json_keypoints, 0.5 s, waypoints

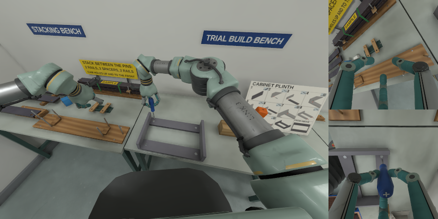R 595 40 179, 4 -6 -100, 70 -71 7, 21, tips 0 -16 145, 17 10 145, -17 11 145. L 565 332 248, 54 8 -84, -22 -95 -23, 48, tips 0 31 146, 28 -16 147, -28 -16 146. Base. Camera 108 -3 623, 70 -5 -71, -7 -100 0
{"right": {"points": [591.0, 47.4, 298.5, 580.8, 54.7, 177.4, 609.8, 25.5, 180.2], "thumb": [0.0, -15.9, 145.2], "index": [16.8, 10.4, 145.3], "middle": [-16.9, 11.0, 144.9]}, "left": {"points": [499.4, 322.5, 348.5, 557.2, 299.5, 240.5, 571.9, 363.6, 255.8], "thumb": [0.0, 31.4, 146.1], "index": [27.7, -15.9, 146.5], "middle": [-27.7, -15.9, 146.5]}, "base": [0.0, 0.0, 0.000]}

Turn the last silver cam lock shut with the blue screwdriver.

{"right": {"points": [585.8, 44.4, 289.8, 583.5, 50.7, 169.3, 601.5, 31.8, 170.8], "thumb": [-1.0, -4.2, 139.7], "index": [-5.1, -0.7, 132.2], "middle": [6.4, 3.2, 132.0]}, "left": {"points": [499.4, 322.4, 348.5, 557.3, 299.8, 240.5, 571.8, 363.3, 255.7], "index": [27.6, -16.2, 146.1], "middle": [-27.7, -16.1, 146.1]}, "base": [0.0, 0.1, 0.000]}
